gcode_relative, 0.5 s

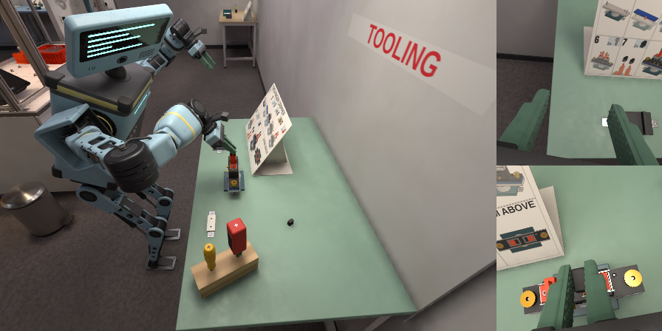R 530 -179 1044, 63 1 -78, 1 -100 0, 12. L 426 350 1186, 65 -10 -76, -15 -99 0, 58. Base. Camera 544 -894 1590, 5 75 -66, 100 -5 1

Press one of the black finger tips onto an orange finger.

T1 G91 G1 X-0.1 Y-0.3 Z-10.7 A0.0 B0.0 C0.0 S0.0
